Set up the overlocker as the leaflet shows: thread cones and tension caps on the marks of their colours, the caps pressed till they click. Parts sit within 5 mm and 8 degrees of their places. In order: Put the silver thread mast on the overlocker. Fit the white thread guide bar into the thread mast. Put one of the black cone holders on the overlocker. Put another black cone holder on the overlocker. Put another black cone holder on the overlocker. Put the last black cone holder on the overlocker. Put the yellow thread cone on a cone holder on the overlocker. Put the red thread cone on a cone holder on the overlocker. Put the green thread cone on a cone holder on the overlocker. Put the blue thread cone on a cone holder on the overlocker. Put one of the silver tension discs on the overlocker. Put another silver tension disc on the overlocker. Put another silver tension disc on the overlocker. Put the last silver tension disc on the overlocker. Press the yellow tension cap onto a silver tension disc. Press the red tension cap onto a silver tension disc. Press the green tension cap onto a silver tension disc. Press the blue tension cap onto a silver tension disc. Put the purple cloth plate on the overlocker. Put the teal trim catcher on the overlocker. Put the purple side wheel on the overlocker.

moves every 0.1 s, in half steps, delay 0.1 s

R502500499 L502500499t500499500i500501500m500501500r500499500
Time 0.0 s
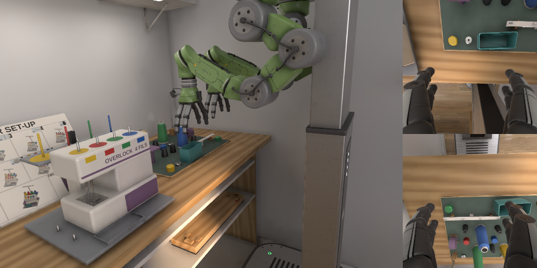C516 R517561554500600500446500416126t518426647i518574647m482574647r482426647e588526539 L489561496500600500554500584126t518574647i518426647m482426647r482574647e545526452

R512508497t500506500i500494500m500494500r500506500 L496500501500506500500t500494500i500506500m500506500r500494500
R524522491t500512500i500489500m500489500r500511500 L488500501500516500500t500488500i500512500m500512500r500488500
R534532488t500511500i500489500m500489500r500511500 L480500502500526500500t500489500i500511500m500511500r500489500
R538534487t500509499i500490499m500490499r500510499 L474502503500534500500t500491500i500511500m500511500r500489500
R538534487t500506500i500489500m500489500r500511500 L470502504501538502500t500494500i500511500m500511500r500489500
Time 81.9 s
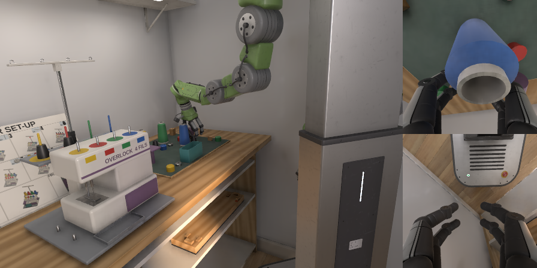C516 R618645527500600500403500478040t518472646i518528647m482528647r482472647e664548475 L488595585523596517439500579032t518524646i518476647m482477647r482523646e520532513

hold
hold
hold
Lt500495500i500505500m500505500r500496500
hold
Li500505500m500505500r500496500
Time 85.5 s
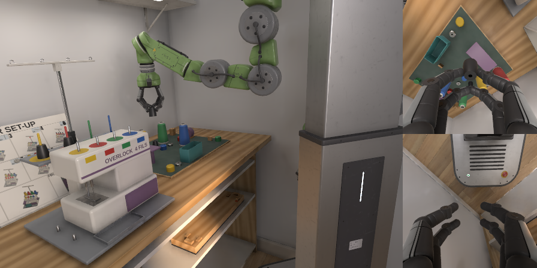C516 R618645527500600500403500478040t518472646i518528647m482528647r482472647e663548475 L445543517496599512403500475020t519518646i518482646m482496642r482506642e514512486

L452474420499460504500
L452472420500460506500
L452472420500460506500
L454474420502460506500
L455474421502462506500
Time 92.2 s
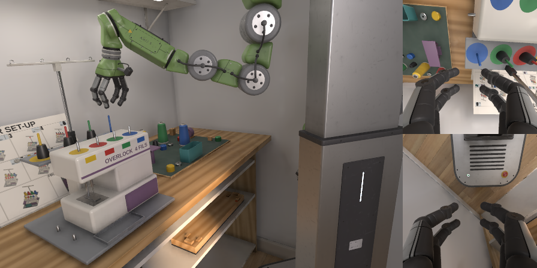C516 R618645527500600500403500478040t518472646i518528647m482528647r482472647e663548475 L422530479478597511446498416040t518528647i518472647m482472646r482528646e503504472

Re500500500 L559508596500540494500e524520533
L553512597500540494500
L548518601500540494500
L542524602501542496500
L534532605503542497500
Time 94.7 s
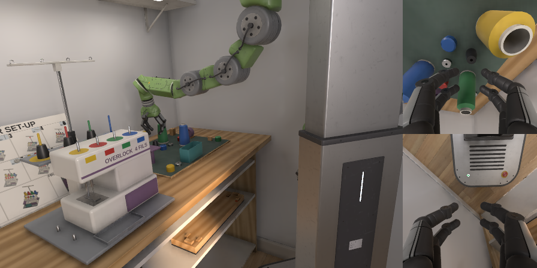C516 R618645527500600500403500478040t518472646i518528647m482528647r482472647e664548475 L437584576507596528403501522040t518528647i518472647m482472646r482528646e495521513

L501498498
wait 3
L501496496
hold
hold
L504498499
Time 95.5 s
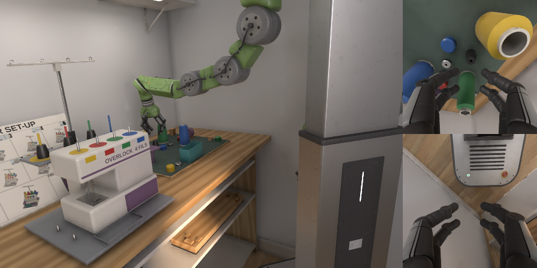C516 R618645527500600500403500478040t518472646i518528647m482528647r482472647e664548475 L437584575507596528402501522040t518528647i518472647m482472646r482528646e495522512

hold
Re495488504 L502508499e498490501
L500526500
L499544498
L500554500
L500546500
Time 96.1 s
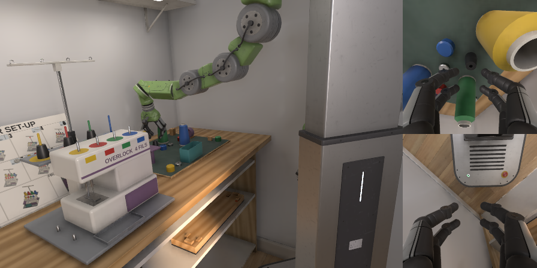C516 R618646527500600500403500478040t518472646i518528647m482528647r482472647e663546475 L437591575507596528403501522040t518528647i518472647m482472646r482528646e495521513

L502534499
L503520497
hold
hold
L502496499501500502500
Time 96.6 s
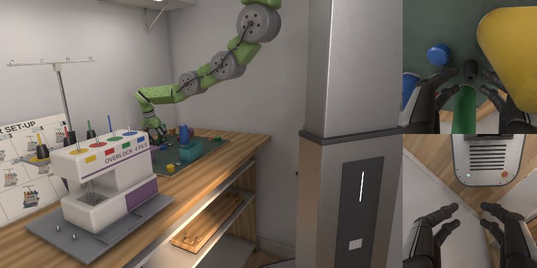C516 R618645527500600500403500478040t518472646i518528647m482528647r482472647e663546475 L437598575507596528403501522040t518528647i518472647m482472646r482528646e494521513

L502498499
hold
Lt500494500i500506500m500505500r500495500
Lt500488500i500511500m500511500r500489500
Lt500489500i500511500m500512500r500489500
Lt500495498i500508498m500507498r500492498
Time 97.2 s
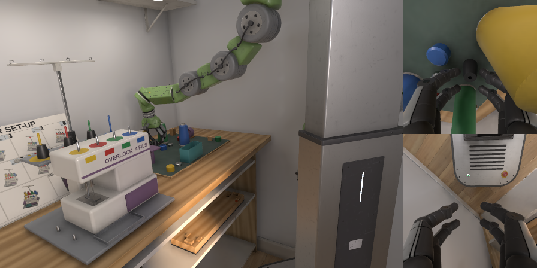C516 R618645527500600500403500478040t518472646i518528647m482528647r482472647e663546475 L437598575507596529403500522029t518522647i518477647m482476647r482523647e494522513

Lt500489495i500518493m500515494r500485494
Lt500481491i500528487m500522489r500477489
L502484499t500480491i500528487m500521490r500479490
L502458499t500478491i500530486m500515493r500485493
L503428495500498500500
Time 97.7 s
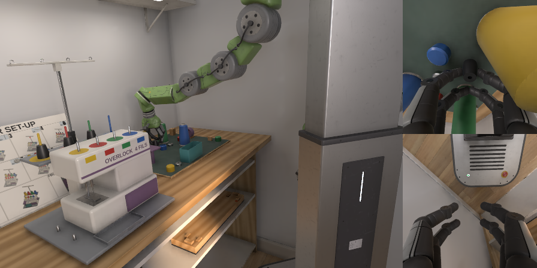C516 R618645527500600500403500478040t518472646i518528647m482528647r482472647e663546475 L437596576506596529403500522022t518519646i518481646m482494641r482505641e494522513

L504404491
L507394479500496500500
L509394466498490499500
L512404447498486499500
L514416432497482497500
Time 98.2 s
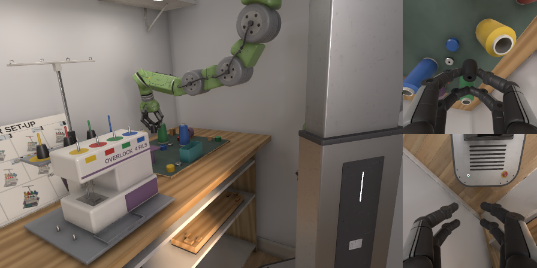C516 R618645527500600500403500478040t518472646i518528647m482528647r482472647e663546475 L437572571504596528401499517022t518518646i518481646m482494641r482505641e499520508

L517432414495476497500
L519444405495472497500
L521454398495472497500
L520460396495472497500
L518462395495470497500
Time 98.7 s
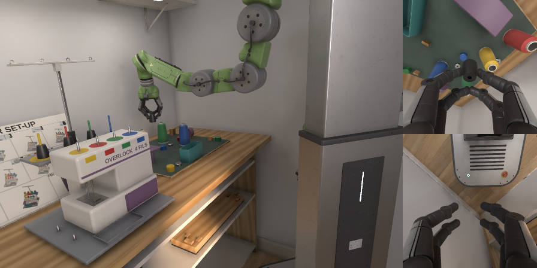C516 R618645527500600500403500478040t518472646i518528647m482528647r482472647e663546475 L441557548498596526400500494022t518518646i518481646m482494641r482505641e508521495

L513464394497468497500
L507460394498468499500
L499460394498468499500
L489460395498466499500
L481460397498466499500
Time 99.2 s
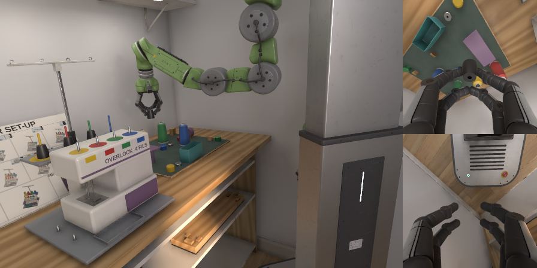C516 R618645527500600500403500478040t518472646i518528647m482528647r482472647e663546475 L442547521491597524406500466022t518518646i518481646m482494641r482505641e515518483

L471458400498464501500
L462458405498464501500e482476472
L455458409501466502500e468478476
L450458412501466502500
L444458414501466502500
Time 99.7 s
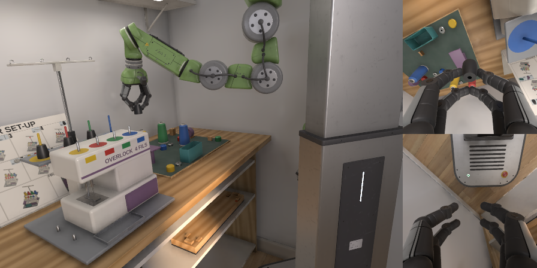C516 R619645527500600500403500478040t518472646i518528647m482528647r482472647e663546475 L434537498485597520419499441022t518518646i518481646m482494641r482505641e511512478

L443458417501466504500
L446460420503466503500
L449462425503468503500
L461472443501476504500
L477490465499486504500
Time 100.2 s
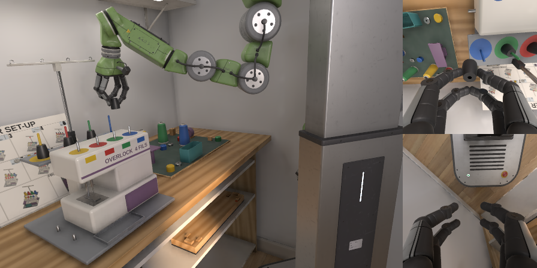C516 R618645527500600500403500478040t518472646i518528647m482528647r482472647e663546475 L418527475478596517442501419022t518518646i518481646m482494641r482505641e499503469

L491504484499492504500
L499506496
L502504499
hold
hold
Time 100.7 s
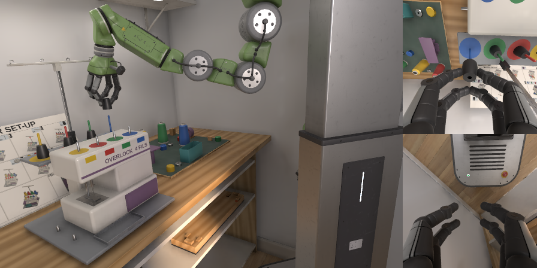C516 R619645527500600500403500478040t518472646i518528647m482528647r482472647e663546475 L416527472475596515446499416022t518518646i518481646m482494641r482505641e499504468

hold
hold
L502498501
L503498503
hold
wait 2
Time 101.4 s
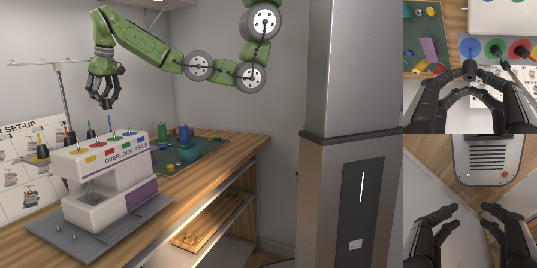C516 R618645527500600500403500478040t518472646i518528647m482528647r482472647e663546475 L416527472475596515446499416022t518518646i518481646m482494641r482505641e499504469

L504512499
L504522499
L504526499
L502520499
L504522501
L502524501
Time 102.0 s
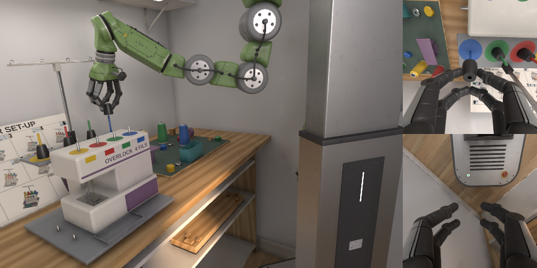C516 R618645527500600500403500478040t518472646i518528647m482528647r482472647e663546475 L416533472475596515446499416022t518518646i518481646m482494641r482505641e500509469

L502538501
L502550501
L502554501
L504554501
L504546501
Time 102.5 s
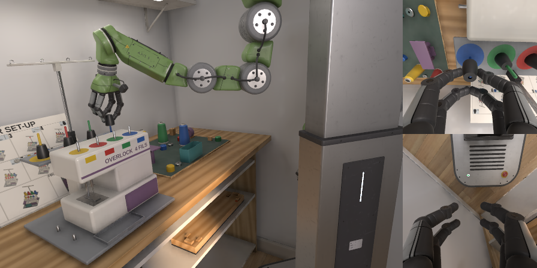C516 R618645527500600500403500478040t518472646i518528647m482528647r482472647e663546475 L416544472475596515446499416022t518519646i518481646m482494641r482505641e502516469

L502534501
L502518501
hold
hold
Lt500483494i500523491m500510495r500490495
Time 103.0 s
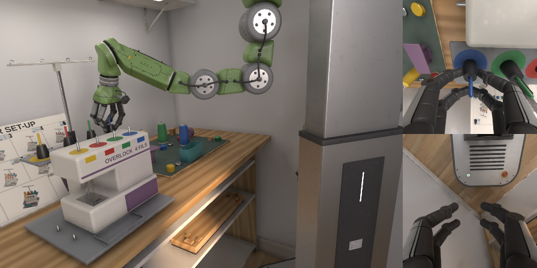C516 R618645527500600500403500478040t518472646i518528647m482528647r482472647e663546475 L416550472475596515446499416022t518519646i518481646m482494641r482505641e503519469

Lt500494498i500508497m500504498r500496498
Lt500501500i500499500m500499500r500501500
Lt500501500m500499500r500501500
L502500501t500501500i500498500m500498500r500502500
Lt500501500i500498500m500498500r500502500
Lt500505499i500494500m500492501r500508501
Lt500511499i500489500m500482503r500518503
Lt500514499i500487500m500478504r500523504
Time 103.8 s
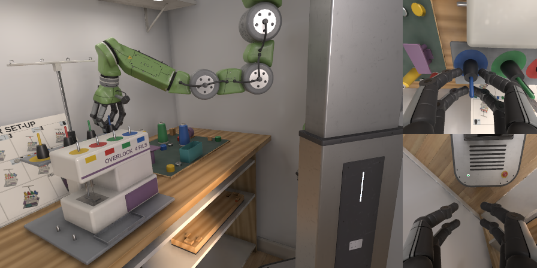C516 R618645527500600500403500478040t518472646i518528647m482528647r482472647e663546475 L416550472475596515446499416030t518524647i518477646m482490642r482510642e503519469

Lt500508500i500491500m500482503r500519503
Lm500489502
Lm500494501r500505501
hold
Lr500502500
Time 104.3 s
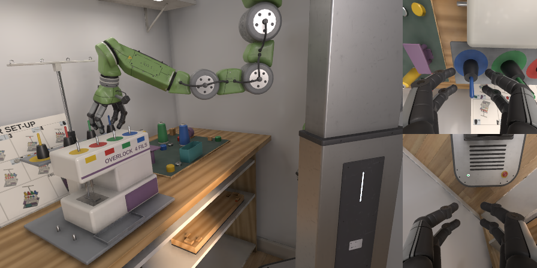C516 R618645527500600500403500478040t518472646i518528647m482528647r482472647e663546475 L416550472475596515446499416054t518535646i518465646m482466647r482534647e503519469

L502494501r500501500
L504472505500504500500
L504452515500508500500
L505448540501518504500
L507460567502530506500
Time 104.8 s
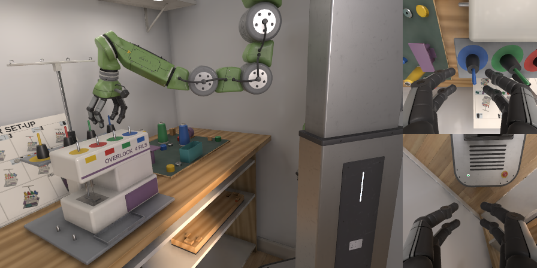C516 R618645527500600500403500478040t518472646i518528647m482528647r482472647e663546475 L416543476475595517440499420054t518535646i518465646m482465647r482535647e502515470

L508472579500536506500
L509476581500538506500
L509482581500538508500
L509484581500538508500e495504524
Re502502499 L509488581500538506500e491506527
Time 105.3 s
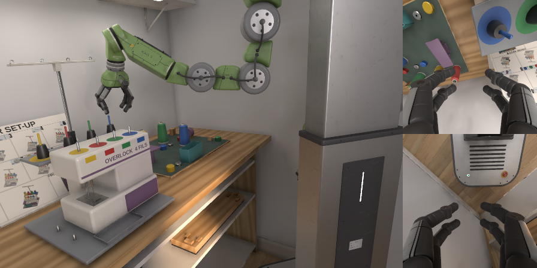C516 R618645527500600500403500478040t518472646i518528647m482528647r482472647e663547475 L418538497476594525418494444054t518535646i518465646m482465647r482535647e501514477

L509492581500538506500
L509502581501538504500
L509512581501538504500
L509522581501538502500
L508530579500538500500
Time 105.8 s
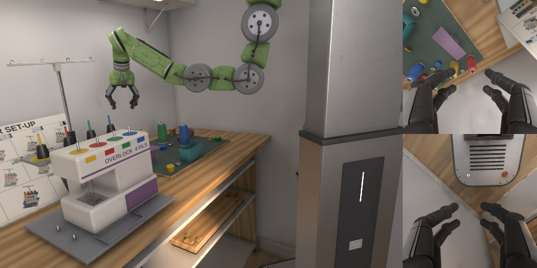C516 R618645527500600500403500478040t518472646i518528647m482528647r482472647e663547475 L420539517481593531405490472054t518535646i518465646m482465647r482535647e499515483

L507540577499538496500
L507548577499536496500
L507554577500536494500
L507558575502536493500
L506560573504536493500
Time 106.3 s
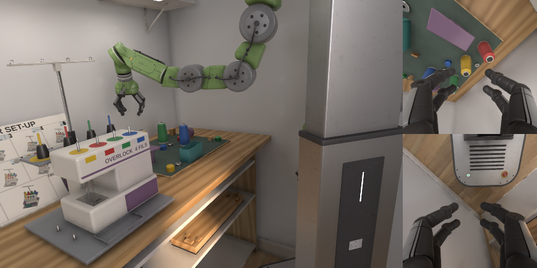C516 R618645527500600500403500478040t518472646i518528647m482528647r482472647e663547475 L421551537497594534400495505054t518535646i518465646m482465647r482535647e494515491

L506562573505536495500
L506558571505536495500
L506554565505532496500
L505546546506522498500
L503536526504512499500
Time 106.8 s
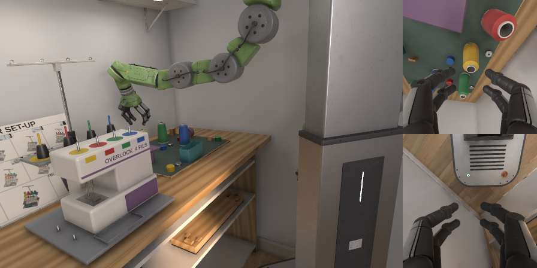C516 R618646527500600500403500478040t518472646i518528647m482528647r482472647e663547475 L423568557515592535407501537054t518535646i518465646m482465647r482535647e484512503

L503522510
L502510501
L501504498501500502500
L501500498
hold
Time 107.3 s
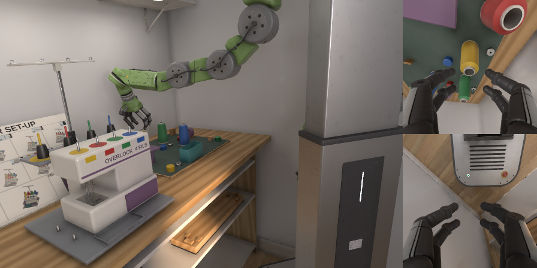C516 R618645527500600500403500478040t518472646i518528647m482528647r482472647e663547475 L423571558516592536408500539054t518535646i518465646m482465647r482535647e484512504

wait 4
L503496497
hold
hold
hold
L503514497
L505532496502500499500
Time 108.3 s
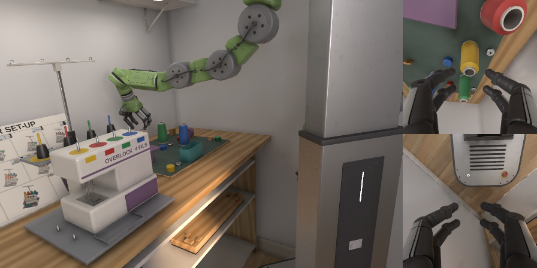C516 R618645527500600500403500478040t518472646i518528647m482528647r482472647e663547475 L423571558515592536408500539054t518535646i518465646m482465647r482535647e484512503

L505544496
L502542499
L502536499
L502524499
L504510499
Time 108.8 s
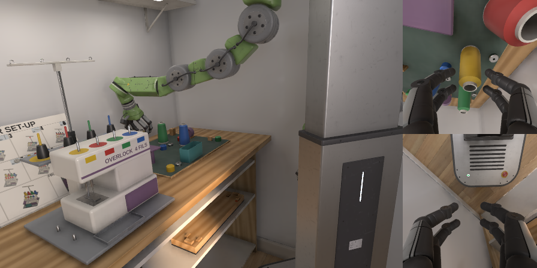C516 R618645527500600500403500478040t518472646i518528647m482528647r482472647e663547475 L423582558516592536408501539054t518535646i518465646m482465647r482535647e483515503

hold
L504498499501500502500
hold
L501498498
Lt500498500i500503500m500503500r500497500
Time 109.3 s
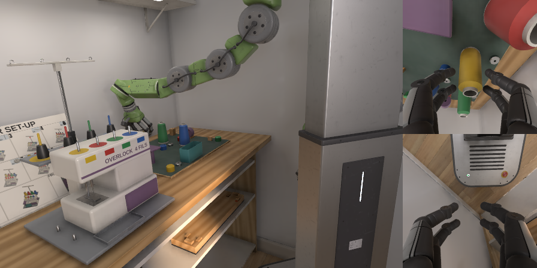C516 R618645527500600500403500478040t518472646i518528647m482528647r482472647e663547475 L424583558515592536408500539054t518535646i518465646m482465647r482535647e484516503

Lt500492500i500508500m500509500r500492500
Lt500488500i500512500m500512500r500488500
Lt500488500i500512500m500512500r500488500
Lt500499499i500503499m500503499r500497499
Lt500495498i500509497m500508497r500492497
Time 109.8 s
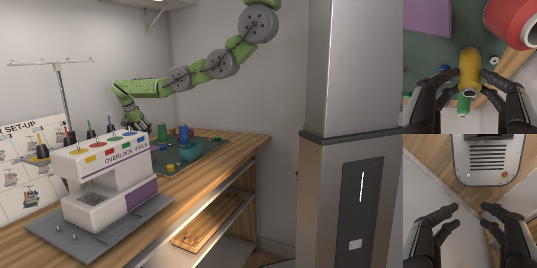C516 R618645527500600500403500478040t518472646i518528647m482528647r482472647e663547475 L423583558515592536408500539033t518524647i518475647m482477647r482523647e484516503

Lt500491497i500514495m500514495r500487495
Lt500489497i500514496r500487496
L504492499
L505468495500498500500
L506440486500494500500
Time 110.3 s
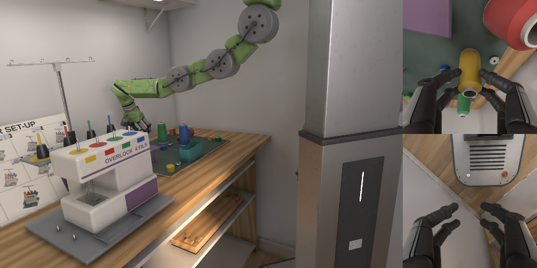C516 R618645527500600500403500478040t518472646i518528647m482528647r482472647e663547475 L424582558515592536408500539031t518524646i518477646m482479645r482521645e484516503

L511416466500482500500t500490497i500514495m500512496r500488496
L517406443501472498500t500488496i500517494m500514495r500486495
L521404427501468498500t500487495i500519493m500517494r500484494
L521406421504466499500t500486495i500520493r500483494
L520412417505466503500m500517494
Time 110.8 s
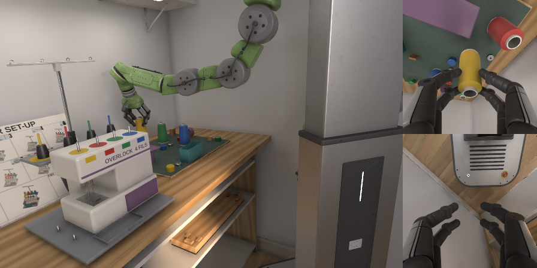C516 R618645527500600500403500478040t518472646i518528647m482528647r482472647e663547475 L426563548508592539403500522029t519523645i518478646m482480645r482520645e492519496

L521420413506466507500r500483494
L521428407507468510500
L521434400508470512500
L520438396510470514500
L518438395510470514500
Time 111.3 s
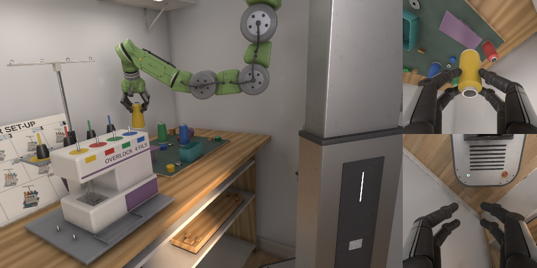C516 R618645527500600500403500478040t518472646i518528647m482528647r482472647e663547475 L431542523486588545401489489029t519522645i518478646m482480645r482520645e508522480

Re500498500 L514440396510474512500e534504459
L506438396507476509500
L498438399505480505500
L490436399502482501500
L483436399499484498500
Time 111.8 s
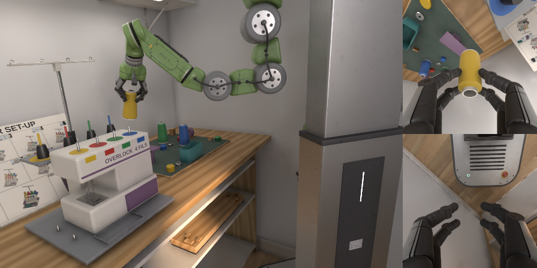C516 R619646527500600500403500478040t518472646i518528647m482528647r482472647e663546475 L431526497468583546407483467029t519522645i518478646m482480645r482520645e513518470

L480436402499486496500
L479436404499486496500
L478436402497486497500e464440460
L476434403495486497500
L474438403496486495500
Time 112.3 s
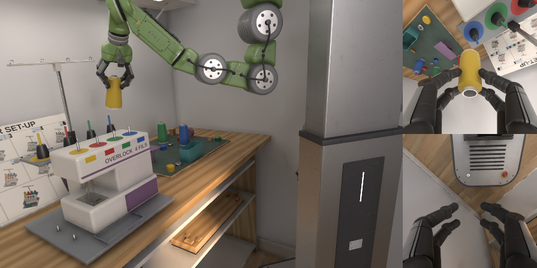C516 R618645527500600500403500478040t518472646i518528647m482528647r482472647e663546476 L425510471466584541411485456029t519522645i518478646m482480645r482520645e505502460

L464454404498480492500t499488496i501520492m501517494r501483494
Re500502500 L452470406497474490500e457442460
Re500504500 L442494415497466488500e453456466
L437510424496462487500
L433520432496460487500
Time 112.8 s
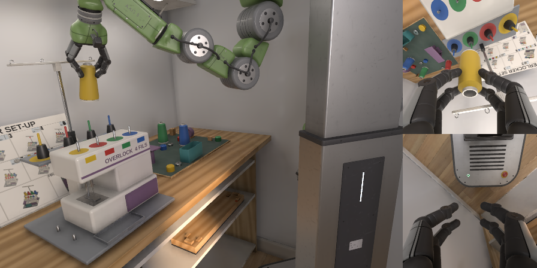C516 R618645526500600500403500478040t518472646i518528647m482528647r482472647e663546475 L413503447467589532422493438029t519522645i518478646m482480645r482520645e493488450

L431522434497460488500
L433524434497460490500
L433524434496460493500i501521492m501516494r501483494
L436522437496462495500
L442520442496464495500
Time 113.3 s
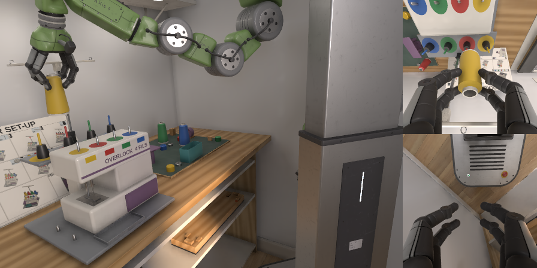C516 R618645526500600500403500478040t518472646i518528647m482528647r482472647e663546475 L396509429469593520446500416029t519522645i518478646m482480645r482520645e479480443

L459520458497472497500
L474520476496484499500
L490516493497492503500i501521492m501516495r501483494
L498508501i501521492m501516495r501483494
Li501521492m501516495r501483494
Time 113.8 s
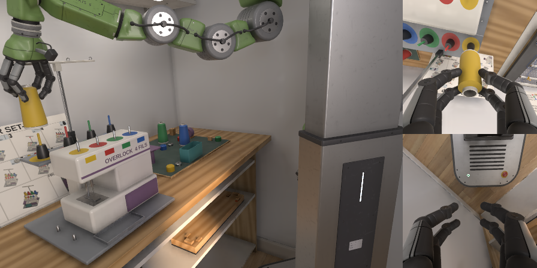C516 R618645526500600500403500478040t518472646i518528647m482528647r482472647e663546475 L388514421469594514461501408029t519522645i518478646m482480645r482520645e475476441

L501500502i501521492m501516494r501483494
Li501521492m501516494r501483494
Li501521492m501516494r501483494
L504500501i501521492m501516494r501483494
Li501521492m501516494r501483494
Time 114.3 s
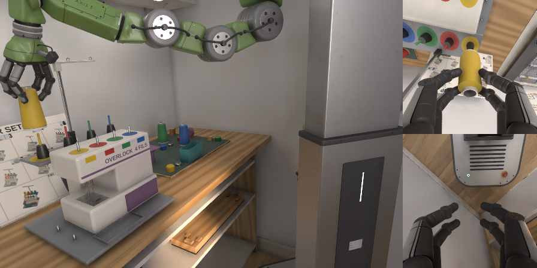C516 R618645526500600500403500478040t518472646i518528647m482528647r482472647e663546475 L387514421468594513461500408029t519522645i518478646m482480645r482520645e475478441

L504502501498500499500i501521492m501516495r501483494
L504506501i501521492m502516495r501483494
L507512502498500499500i502521492m502516495r502483494
L507514502i502521492m502516494r502483494
L502516501i502521492m502516494r502483494
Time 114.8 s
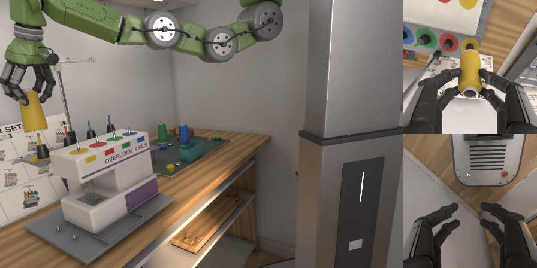C516 R618645526500600500403500478040t518472646i518528647m482528647r482472647e663546475 L388517421469594512461499408029t519522645i518478646m482480646r482520645e476480442

L502520501i502521492m502516494r502483494
L502530501i502521492m502516494r502483494
L502542501i502521491m502516494r502483494
L504552501i502521491m502516494r502483494
L504554501i502521491m502516494r502483494
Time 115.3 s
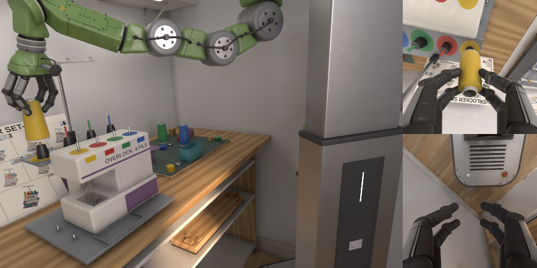C516 R618645526500600500403500478040t518472646i518528647m482528647r482472647e663546475 L388525421469594512461499408029t519522645i518478646m482480645r482520645e476487442

L502548501i502521491m502516494r502483494
L502538501i502521491m502516494r502483494
L502522501i502521491m502516494r502483494
Li502521491m502516494r502483494
L503500503i502521491m502516494r502483494
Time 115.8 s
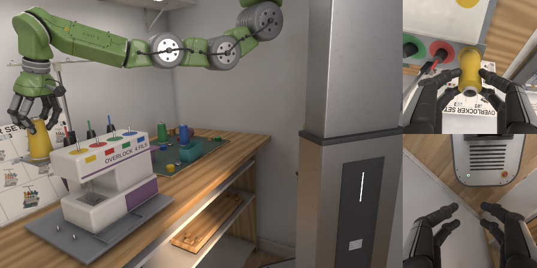C516 R618645526500600500403500478040t518472646i518528647m482528647r482472647e663546475 L388535420469594512461499408029t519522645i518478646m482480645r482520645e477492442

Li502521492m502516495r502483494
L502500501i502521492m502515495r502483494
Lt499493498i501511497m501508498r501491498
Lt500501500i500501500m500501500r500499500
Li500499500m500499500r500501500
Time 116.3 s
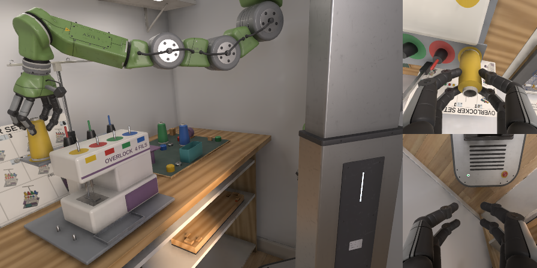C516 R618645526500600500403500478040t518472646i518528647m482528647r482472647e663546475 L388535421469594512461499408030t519523646i518478646m482480646r482521645e477492442

Lt500501500i500498500m500499500r500501500
Lt500502500i500498500m500498500r500502500
Lt500503500i500497500m500498500r500502500
Lt500510500i500490500m500488500r500511500
Lt500510500i500490500m500485500r500513500
Lt500506501m500490501r500509501
Li500497501
